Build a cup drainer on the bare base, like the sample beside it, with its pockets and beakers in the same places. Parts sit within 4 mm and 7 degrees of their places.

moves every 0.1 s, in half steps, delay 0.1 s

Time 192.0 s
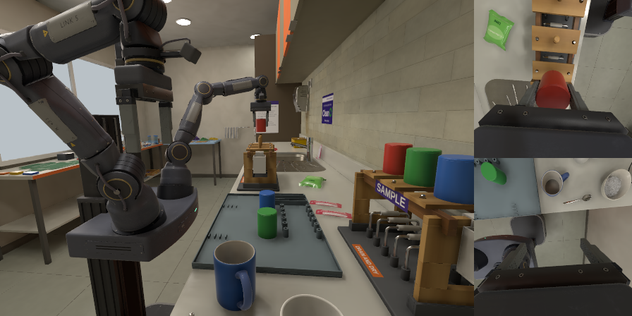C510 R460513359500600500487500401110e386468379 L532514567499600500401499513056e458469546

hold
hold
hold
L499498496
L498498494
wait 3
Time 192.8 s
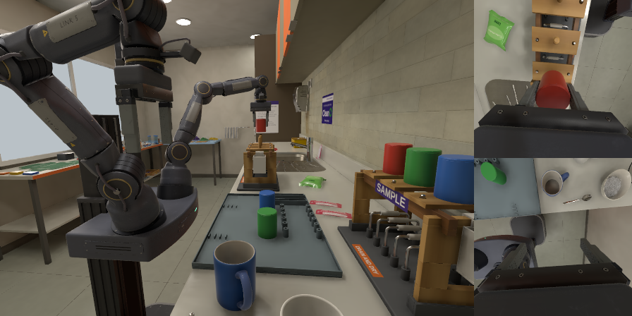C510 R460513358500600500487500401110e386468379 L532514566499600500401499513056e458469546

L498520501
L498544501
L496562501
L496564500
L497554499
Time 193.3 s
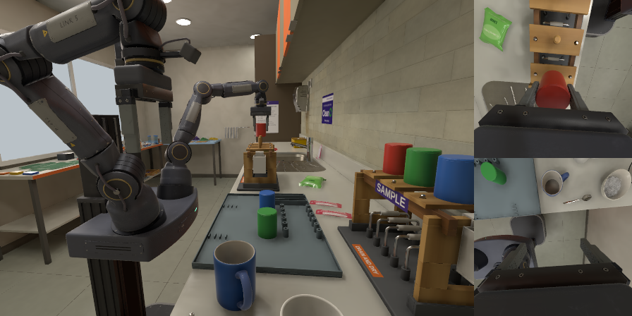C510 R460513358500600500487500401110e386468379 L532524567499600500401499513056e457469547

L497538499500502500514
L498518501
L498506501
hold
hold
